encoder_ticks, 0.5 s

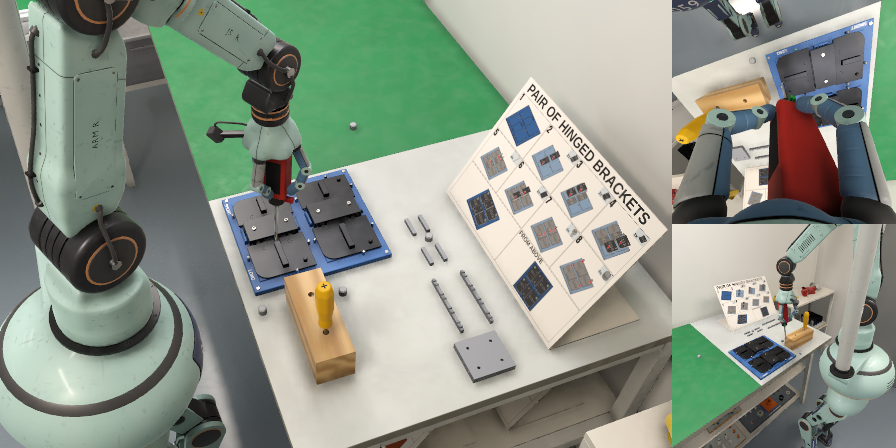R joints -24 3 132 -4 43 -15, 288 125 1033, -5 -3 -100, 74 67 -5, 33, tips 0 -18 143, 25 9 145, -27 9 145. Torso joints 310. Base. Camera 72 -754 1927, 24 63 -74, 93 -36 -1
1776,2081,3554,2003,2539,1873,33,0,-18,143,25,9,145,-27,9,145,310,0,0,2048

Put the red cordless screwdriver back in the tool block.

1831,2068,3567,1984,2535,2344,18,1,-2,134,-7,-3,127,8,-3,126,310,0,0,2048
